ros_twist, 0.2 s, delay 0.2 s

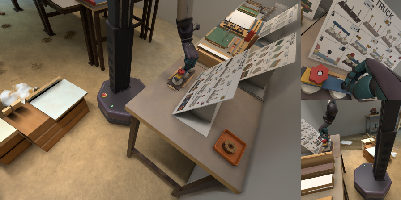R 455 109 912, 0 0 -100, 100 0 0, 0, tips 15 41 124, 24 53 125, 6 55 125, -10 41 62, -21 39 56. Base. Camera 794 -542 1412, -40 48 -78, 61 77 17

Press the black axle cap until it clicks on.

twist: {linear: {x: -0.001, y: 0.001, z: -0.003}, angular: {x: 0.00, y: 0.00, z: 0.00}}
gripper: {position: 0.033}
thumb: {thumb_x: 0.000, thumb_y: -0.005, thumb_z: -0.004}
index: {index_x: -0.011, index_y: -0.004, index_z: -0.003}
middle: {middle_x: 0.000, middle_y: 0.000, middle_z: 0.000}
ring: {ring_x: 0.000, ring_y: 0.000, ring_z: 0.007}
little: {little_x: 0.001, little_y: 0.000, little_z: 0.005}
cmd_vel: {linear: {x: 0.000, y: 0.000}, angular: {z: 0.00}}
